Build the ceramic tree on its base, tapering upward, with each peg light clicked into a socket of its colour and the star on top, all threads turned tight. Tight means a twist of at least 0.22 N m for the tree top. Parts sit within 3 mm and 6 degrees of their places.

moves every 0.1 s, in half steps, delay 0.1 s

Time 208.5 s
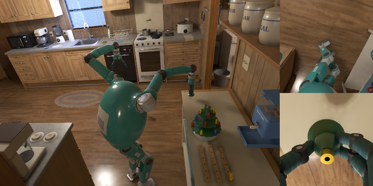C531 R593724597498600500479500402027t500477645i512521646m488520646e522659573 L427682681500600500599500510126t500575645i512426647m488426647e372632630

R498438408498482499500
R498438408500482500500
R500438408499482502500
R500438408497482501500
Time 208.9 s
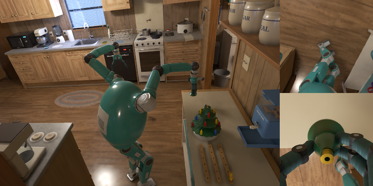C531 R593711577499600501492501400027t500477645i512521646m488520646e519650572 L427682681500600500599500510126t500575645i512426647m488426647e372632630

R499440410498484499500
R499438410500484500500e509450476
R499438410500482500500e510446472
R500438408498482499500
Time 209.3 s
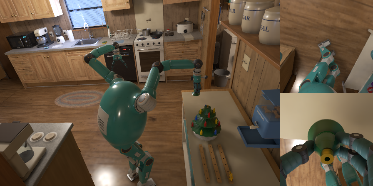C531 R593696555499600501507501400027t500477645i512521646m488520646e520639567 L427682681500600500599500510126t500575645i512426647m488426647e372632630

R500440408498482499500
R500440408499482502500
R501440406499482502500
R499444406498484499500
